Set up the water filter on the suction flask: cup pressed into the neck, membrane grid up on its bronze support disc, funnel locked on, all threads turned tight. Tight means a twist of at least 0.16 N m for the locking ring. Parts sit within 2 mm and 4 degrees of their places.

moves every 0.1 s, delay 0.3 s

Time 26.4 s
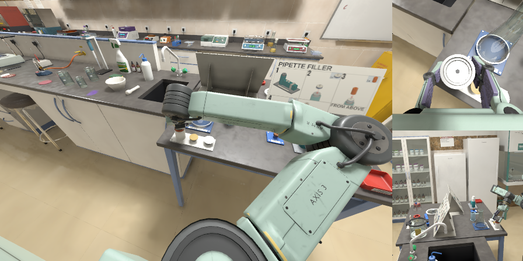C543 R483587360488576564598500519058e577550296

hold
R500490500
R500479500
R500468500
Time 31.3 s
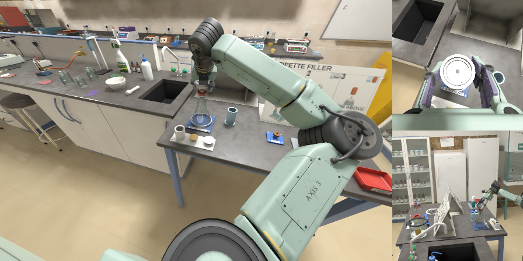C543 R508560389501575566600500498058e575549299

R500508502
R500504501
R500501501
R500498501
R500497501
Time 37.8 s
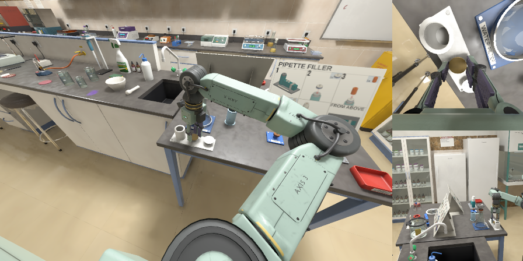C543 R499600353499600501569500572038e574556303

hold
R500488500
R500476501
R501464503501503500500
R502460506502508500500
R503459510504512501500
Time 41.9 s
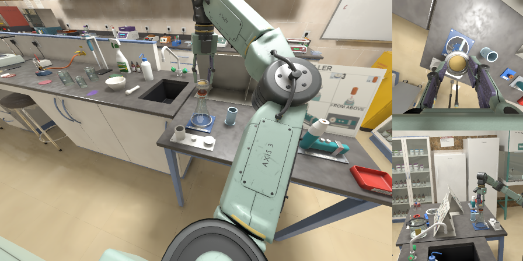C543 R508551387500600502599500514047e544530313

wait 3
R500494494502500500500
R500490485505500500500
R500490471509499500500
R501494459511498500516
R504502453507494500500
R506510453502489500500
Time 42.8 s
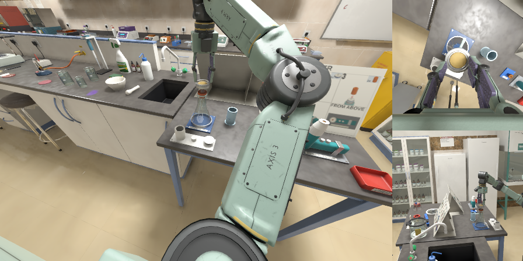C543 R508549384500600505599499514047e547528310

R507521457498485500500e533518479
R508529464495483499500
R508538476494483499500
R508546485494483499500
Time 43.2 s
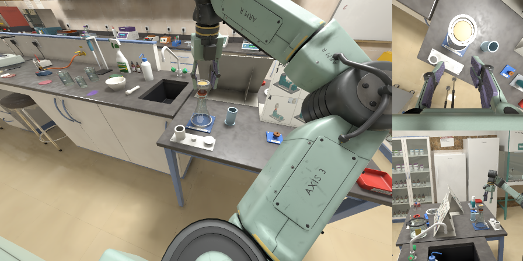C543 R509549366500599517597496522061e564527295

R507551489494483499500
R507551491494483499500
R506547492495484499500
R506544493496485499500e510520497
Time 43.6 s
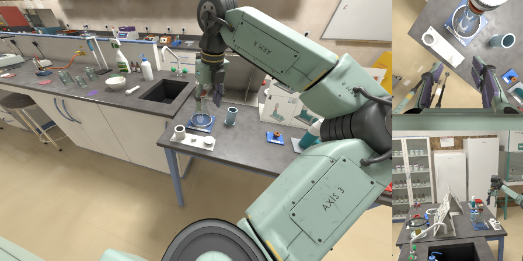C543 R513564354498599511589497545063e575538291

R504534495497489499500e506505493
R503522496498493499500e504502495
R502510498499496500500e502501498
R501504499e501501499
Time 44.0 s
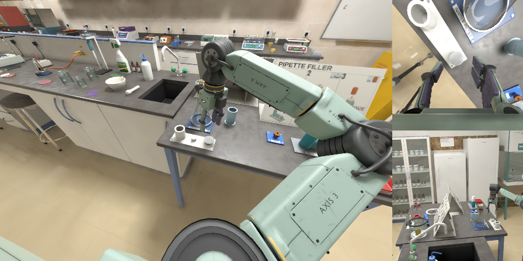C543 R515585351498600503576499565063e580549291

R500500500500500500500
hold
hold
hold
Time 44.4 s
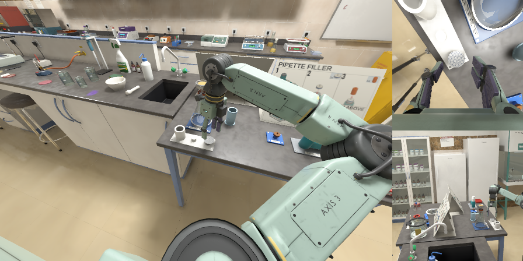C543 R516591350499600501571500571063e582550289

hold
R499508499500500500494
R499516498
R499519499
R499516500
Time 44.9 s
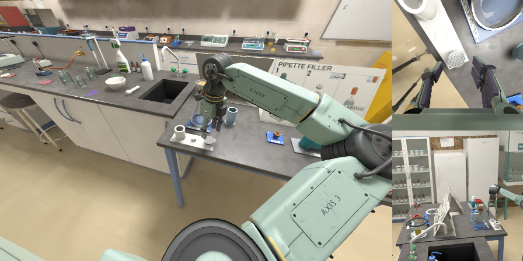C543 R516591350499600501571500570063e581550289

R499513499
R500511500
hold
R500502500
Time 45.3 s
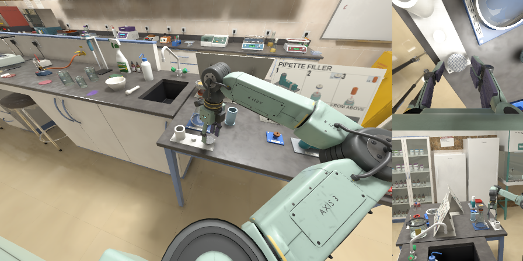C543 R516598349499600501571500570057e582553289

hold
R500500499500500500483
R500500500
hold
hold
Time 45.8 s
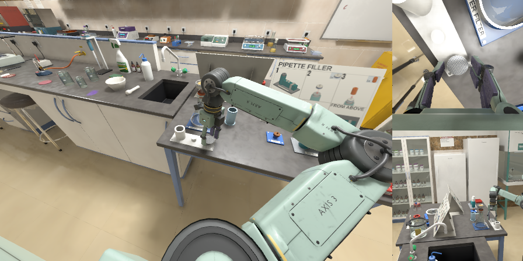C543 R516601349499600501571500570057e583554289

hold
hold
R500500500500500500492
hold
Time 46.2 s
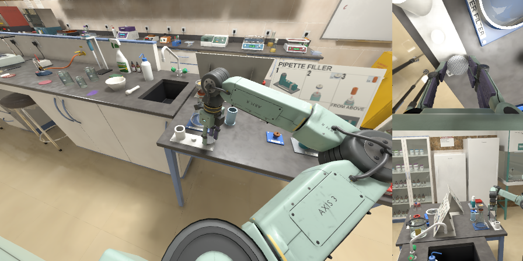C543 R516601349499600501571500570045e583554289

hold
hold
R500500500500500500504
hold
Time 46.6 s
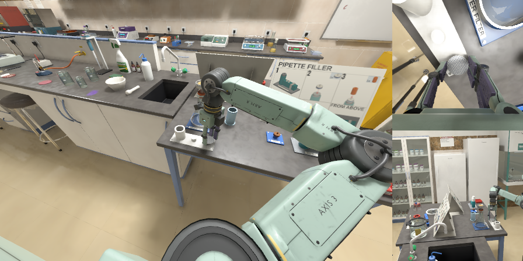C543 R516601349499600501571500570045e583554289

hold
R500489500
R500476500500501500500
R500462501501504500500
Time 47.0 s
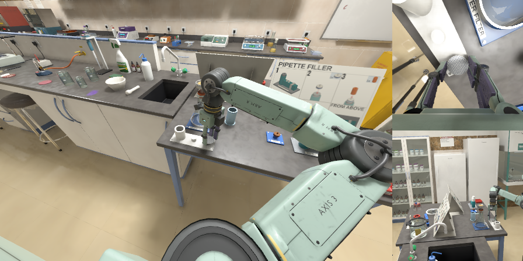C543 R516601349499600501571500570045e583554289

R499455502502507501500
R499449503504512501500
R499449504505516501500
R499449505506518502500
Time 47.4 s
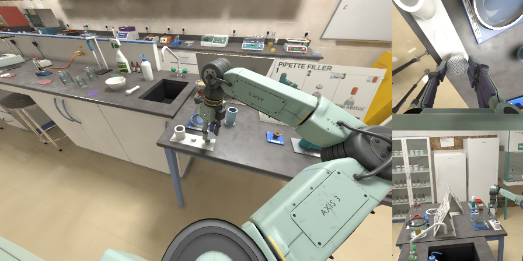C543 R516592349499600502573500569045e582550289

R499452505506518502500
R499453508506518502500
R498458513505517502500e486484505
R496465523505517502500e484493518
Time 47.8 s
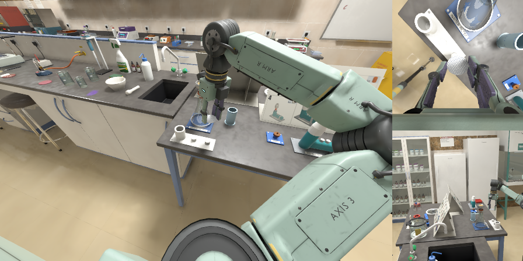C543 R515570351498600509585497552045e578538286

R494475531505516501500e481492521
R493484534502512500500
R493489535500509500500e476496528
R494496535497505500500e475506535
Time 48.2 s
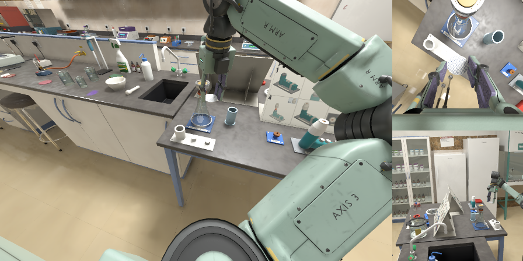C543 R514552357498598517596497528045e572530287

R494501533494502500500e473507534
R493503533492501500500
R493503531492500500500
R495503527493500499500
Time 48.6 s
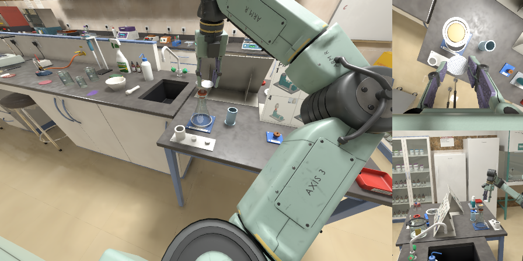C543 R512547371500599517599498515045e562529299

R496503521494500499500e469497517
R498502512e481496508
Re494497502
R501500501
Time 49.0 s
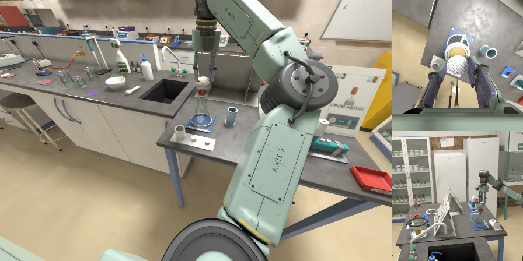C543 R509547384499600504599500514045e547530312

hold
hold
hold
hold
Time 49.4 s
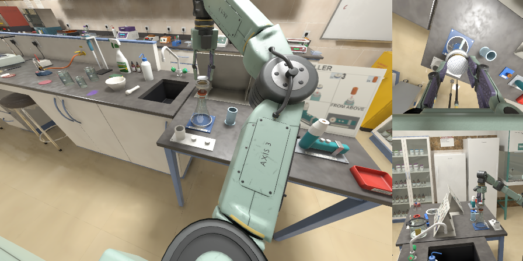C543 R508547387500600502599500514045e542529314

R500503500
R500506500
R500507500
R499506500
R499504500
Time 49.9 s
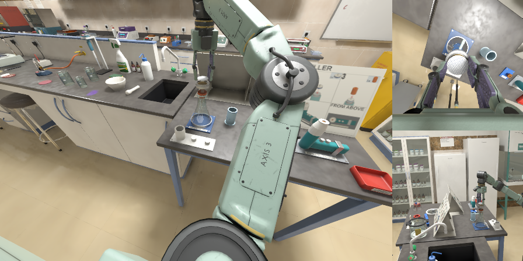C543 R508548387500600502599500514045e543529314

hold
hold
hold
R500500500500500500510
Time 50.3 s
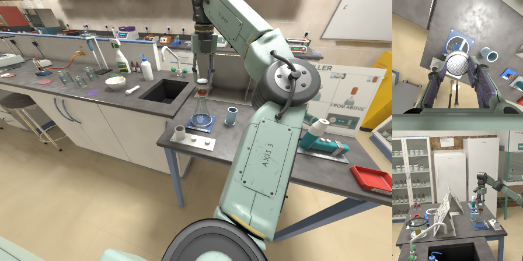C543 R508551387500600502599500514045e544530314

R500500500500500500509
hold
hold
hold
hold
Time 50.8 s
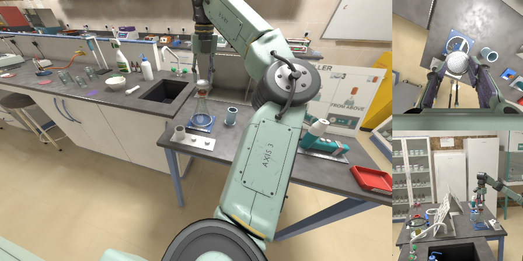C543 R508551387500600502599500514052e544530314

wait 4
R501495493502500500500
R504490484506500500516
R509490472511501500500
R512497465514502500500e549501461
R518510474516504500500e550516466
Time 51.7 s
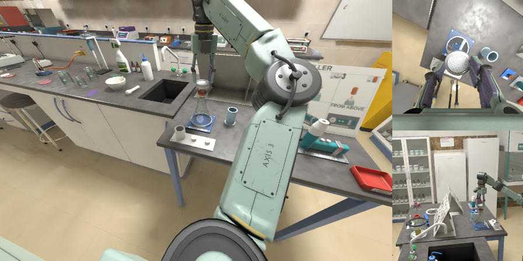C543 R508550386500600503599500514054e545529313

R524521487516507500500e546522469
R528529497516509500500e540522469
R529532500515510500500e535522469
R528532501515510500500
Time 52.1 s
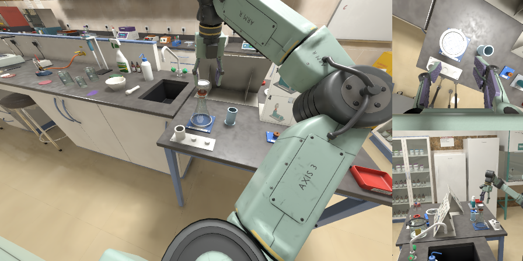C543 R513549374502597523599496510070e564530298

R528532502516510500500
R529533501516510500500
R529532501515510500500
R528531501515509499500
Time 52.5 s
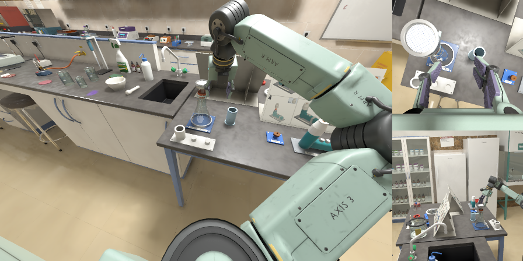C543 R525562374507590544600495495070e579539285

R526529501514509499500
R519522500511507500500
R512514500508504500500
R506507500504502500500
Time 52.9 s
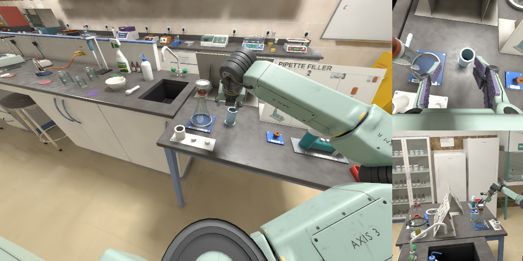C543 R537576374515577562598497480070e588549272

R502502500
hold
hold
hold
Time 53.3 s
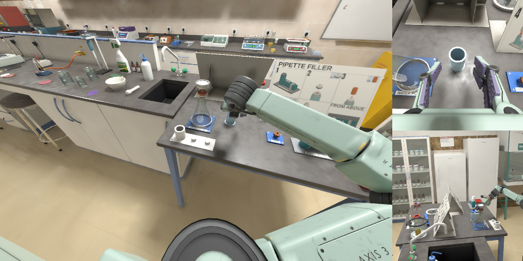C543 R543583374520569570596500473070e592555266

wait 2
R502507507500500500492
R504514513
R505518518
R505518518
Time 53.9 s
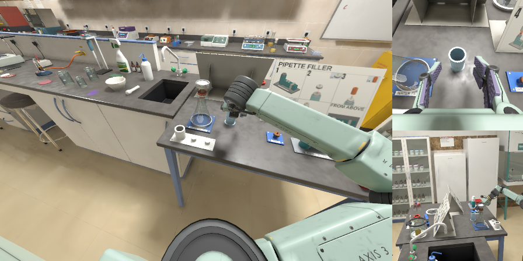C543 R543583375520569570596500473070e592555266

R505518519
R505517517
R504515514
R503511511
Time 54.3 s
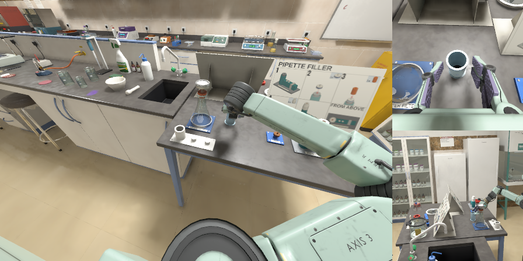C543 R545590382520569569596500473062e592559271

R502506506
hold
hold
R500500500500500500472
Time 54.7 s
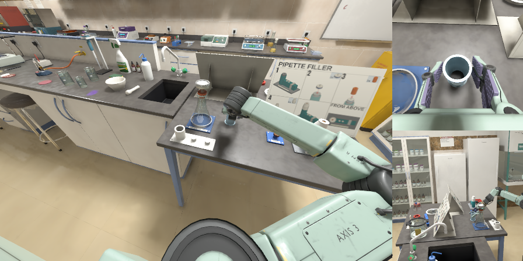C543 R547596388520569570596500473062e591562275

hold
hold
hold
hold
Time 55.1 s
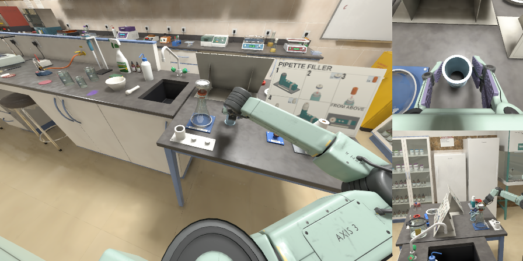C543 R547596388520569570596500473059e591563275

hold
hold
hold
hold
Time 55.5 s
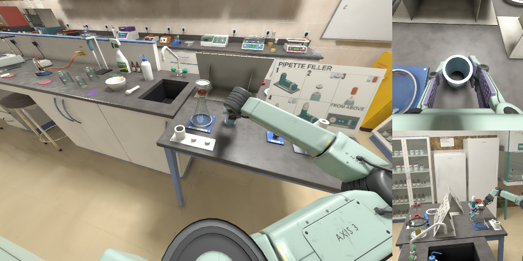C543 R547596388520569570596500473045e591563275

hold
R500489500
R499477500
R499467498
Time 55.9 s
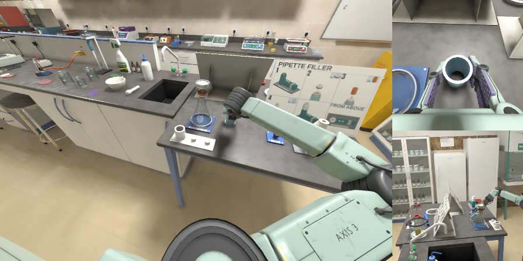C543 R547596388520569570596500473045e591563275

R497465495
R493464488500498500500
R488463480500496500500
R484463472500495500500
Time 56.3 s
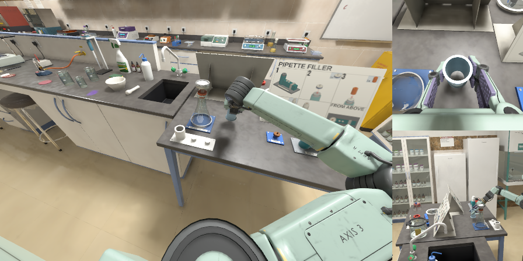C543 R547586387520569570596500473045e590559275

R480463467500494500500
R478465468500494500500
R475464471500494500500
R472464475499494500500
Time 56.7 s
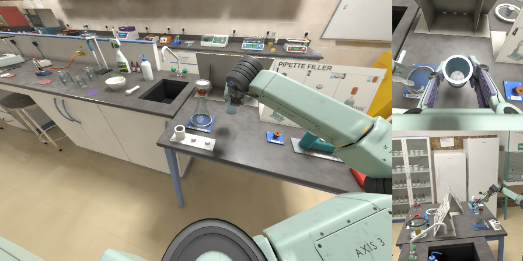C543 R541570378516569571598500478045e590552270

R468463479499494500500
R465463484500494500500e490487517
R463464487500494500500e488491527
R463465489500494500500e485486525
